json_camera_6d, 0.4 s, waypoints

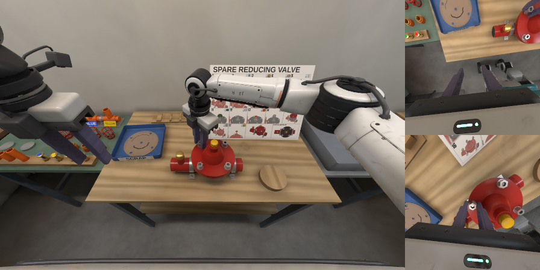R -10 33 557, 0 67 74, 69 54 -49, 27. L -270 56 331, 0 67 74, 100 0 0, 55. Base. Head 0 48. Camera 561, 0 -67 -74
{"right": {"position": [-0.010, 0.033, 0.557], "rotation": [0.727, -0.509, 0.461, 0.687, 0.541, -0.485], "gripper": 0.027}, "left": {"position": [-0.270, 0.056, 0.331], "rotation": [0.004, -0.742, 0.671, 1.000, 0.003, -0.003], "gripper": 0.055}, "base": [0.000, 0.000, 0.000], "head": [0.001, 0.837]}

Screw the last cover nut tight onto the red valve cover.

{"right": {"position": [-0.010, 0.033, 0.557], "rotation": [-0.126, -0.736, 0.665, 0.992, -0.092, 0.086], "gripper": 0.027}, "left": {"position": [-0.269, 0.056, 0.331], "rotation": [0.003, -0.742, 0.670, 1.000, 0.001, -0.003], "gripper": 0.055}, "base": [0.000, 0.000, 0.000], "head": [0.000, 0.837]}
